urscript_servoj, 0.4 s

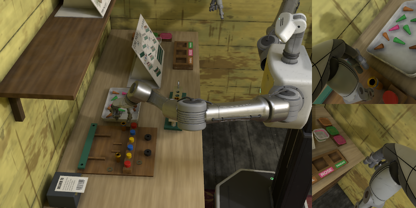R joints 72 134 -57 111 -93 86 -115, 347 -610 332, 0 0 -100, 42 -91 0, 104, tips 9 -10 133, 25 112 135, 7 113 135, -11 113 131. L joints 91 46 -98 93 63 -43 62, 768 87 86, 0 0 -100, -94 35 0, 42, tips 14 -21 134, 26 -80 135, 7 -80 135, -11 -44 71. Torso joints 639. Base. Camera 447 1370 1189, 10 -78 -61, -99 -12 0
servoj([1.2501, 2.3362, -1.0026, 1.9411, -1.6159, 1.4975, -2.0118]) # right
rq_move(0) # right
set_thumb([0.009, -0.010, 0.133]) # right
set_index([0.025, 0.112, 0.135]) # right
set_middle([0.007, 0.113, 0.135]) # right
set_ring([-0.011, 0.113, 0.131]) # right
servoj([1.5881, 0.8079, -1.7112, 1.6212, 1.1008, -0.7501, 1.0832]) # left
rq_move(151) # left
set_thumb([0.014, -0.021, 0.134]) # left
set_index([0.026, -0.080, 0.135]) # left
set_middle([0.007, -0.080, 0.135]) # left
set_ring([-0.011, -0.044, 0.071]) # left
set_torso([0.639])
set_base([0.000, 0.000, 0.0000])

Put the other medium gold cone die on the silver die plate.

servoj([1.2496, 2.3352, -1.0020, 1.9408, -1.6163, 1.4982, -2.0114]) # right
servoj([1.5602, 0.7949, -1.7117, 1.6104, 1.0654, -0.7416, 1.1008]) # left
rq_move(175) # left
set_thumb([0.015, -0.026, 0.134]) # left
set_index([0.026, -0.075, 0.135]) # left
set_middle([0.007, -0.075, 0.135]) # left
set_base([0.000, 0.000, -0.0005])
